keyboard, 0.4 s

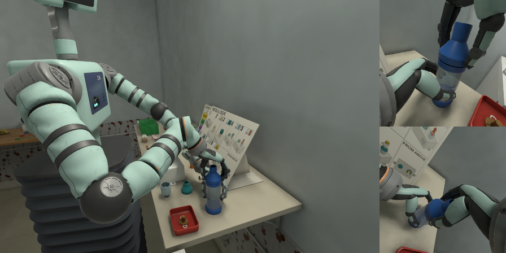R 66 361 578, -1 100 1, 100 1 3, 47, tips 13 7 105, 18 67 105, 3 67 105. L 66 438 579, -14 57 -81, -99 0 17, 45, tips 12 -9 105, 18 -66 105, 4 -67 105. Base. Camera 1403, -1 30 95, 100 4 0

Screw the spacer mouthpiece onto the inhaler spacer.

R> r1 w1 e25 x13 thumb -1 -21 2 index 1 15 2 middle 0 8 1 L> w1 x15
